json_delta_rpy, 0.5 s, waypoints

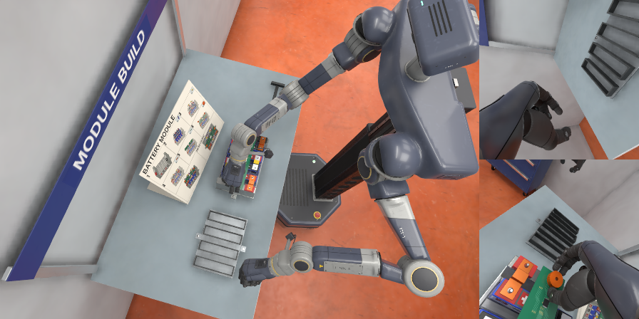R 473 184 133, 0 -1 -100, 23 97 0, 28, tips 15 25 124, 24 68 125, 6 68 126, -10 40 66, -21 39 60. L 422 539 192, 15 58 -80, -97 26 0, 13, tips 16 -27 125, 15 -66 125, 6 -43 74, -10 -40 66, -21 -39 60. Base. Camera 510 481 1244, -4 -33 -94, -100 -3 5

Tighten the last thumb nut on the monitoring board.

{"right": {"position": {"x": -0.2, "y": -0.2, "z": 0.1}, "grip": 0.05, "thumb": {"thumb_x": 1.9, "thumb_y": 23.2, "thumb_z": -6.6}, "index": {"index_x": -0.8, "index_y": -12.4, "index_z": -2.7}, "middle": {"middle_x": 0.1, "middle_y": -14.6, "middle_z": -4.3}, "ring": {"ring_x": 0.0, "ring_y": 0.0, "ring_z": -2.0}, "little": {"little_x": 0.0, "little_y": 0.0, "little_z": -2.0}}, "left": {"position": {"x": -0.6, "y": -0.2, "z": 0.4}, "grip": 0.15, "thumb": {"thumb_x": -0.1, "thumb_y": 0.0, "thumb_z": 0.0}, "index": {"index_x": -0.6, "index_y": -0.7, "index_z": 0.9}, "middle": {"middle_x": -0.4, "middle_y": -0.1, "middle_z": -0.5}, "ring": {"ring_x": 0.0, "ring_y": 0.1, "ring_z": 0.0}, "little": {"little_x": 0.2, "little_y": 0.0, "little_z": 0.0}}}
